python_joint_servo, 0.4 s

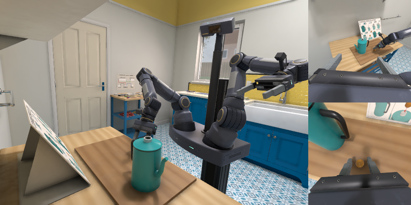R joints 3 52 44 105 89 -43 62, 515 45 72, 47 28 -84, 52 -85 0, 47. L joints 51 -42 -24 118 43 87 79, 206 354 360, 86 -29 -43, -34 -94 -5, 110. Torso joints 504. Base. Camera 803 647 409, -51 -84 -18, -86 51 5
right.servo_j([0.053, 0.907, 0.761, 1.828, 1.548, -0.743, 1.078])
right.gripper.move(0.047)
left.servo_j([0.893, -0.725, -0.412, 2.067, 0.755, 1.515, 1.370])
left.gripper.move(0.110)
torso.move(0.504)
base.move(0.000, 0.000, 0.000)

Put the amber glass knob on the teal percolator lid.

right.servo_j([0.043, 0.968, 0.703, 1.841, 1.425, -0.708, 1.178])
